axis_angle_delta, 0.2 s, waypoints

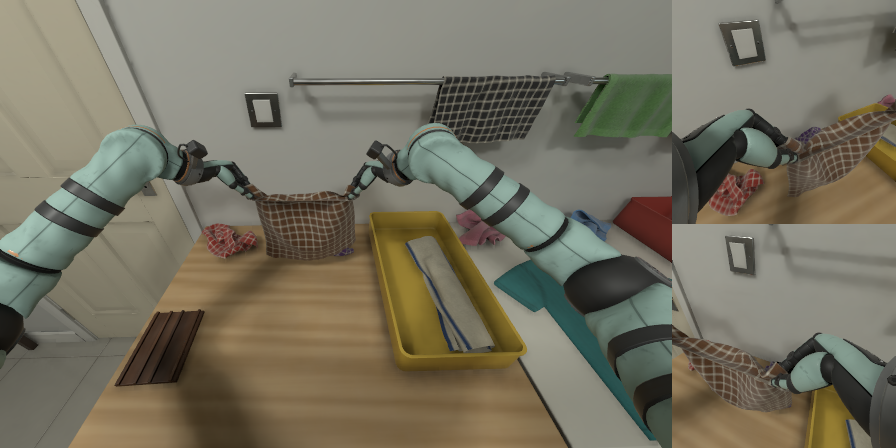R 630 -34 279, -1 62 -79, 100 0 -1, 0, tips 11 35 105, 18 39 105, 3 39 105. L 630 189 280, 0 -62 -79, -100 0 0, 0, tips 12 -34 105, 18 -42 106, 4 -37 104. Base. Head 0 30. Camera 165 0 561, 78 0 -62, 0 -100 0

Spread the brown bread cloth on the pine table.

right position: -1.0 0.0 -1.6; rotation: -0.06 1.00 0.01 0.6; thumb: 0.4 2.6 -1.3; index: -0.3 -1.5 -0.8; middle: 0.2 -0.9 -0.5
left position: -1.0 0.0 -1.6; rotation: -0.05 1.00 -0.01 0.6; thumb: 0.3 -2.7 -1.4; index: -0.3 1.9 -1.0; middle: 0.0 0.7 -0.4
base: 0.0 0.0 0.0
